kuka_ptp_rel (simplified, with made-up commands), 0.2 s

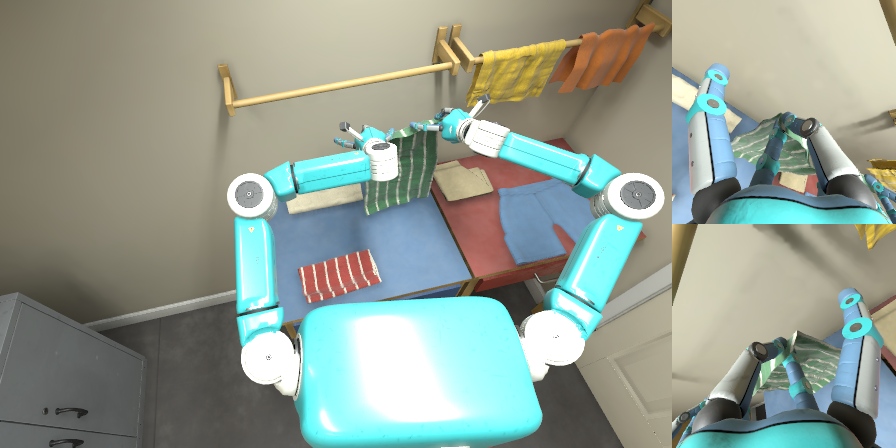R joints 106 65 -82 100 62 -47 -115, 637 -171 1196, 86 28 -44, -44 -6 -90, 0, tips 0 -4 124, 75 0 122, 0 4 127, -75 0 122. L joints 112 33 -77 91 49 -88 -91, 598 35 1191, 89 9 -45, 44 7 89, 0, tips 0 5 125, 75 0 122, 0 -3 127, -76 0 122. Torso joints 408. Base. Camera -137 114 1868, 56 1 -83, -5 -100 -5

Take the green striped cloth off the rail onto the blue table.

R: PTP_REL {A1 -0.58, A2 0.79, A3 -0.17, A4 1.95, A5 0.25, A6 -0.65, A7 0.67}
R: GRIP(0.1)
L: PTP_REL {A1 -0.65, A2 -0.27, A3 0.30, A4 1.09, A5 1.26, A6 -0.95, A7 0.72}
L: GRIP(0.1)
